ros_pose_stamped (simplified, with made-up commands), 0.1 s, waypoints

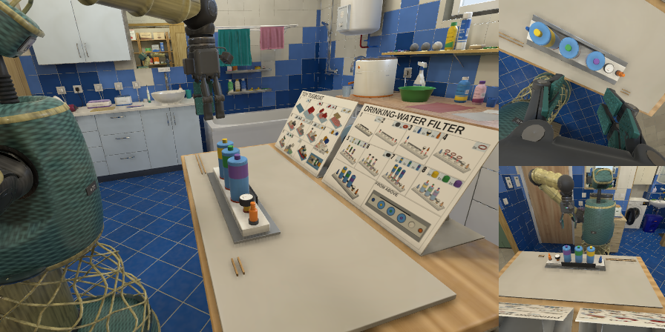R 607 -99 305, 1 0 -100, 36 -93 0, 70. Base. Camera 671 -818 431, 4 93 -37, 100 -6 -5
pose: {position: {x: 0.6072, y: -0.0995, z: 0.3051}, orientation: {x: -0.984, y: -0.181, z: -0.003, w: 0.001}}
gripper: {position: 0.0702}
base: {forward: 0.0000, left: 0.0000, turn_left: 0.000}

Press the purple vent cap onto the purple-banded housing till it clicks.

finished: true
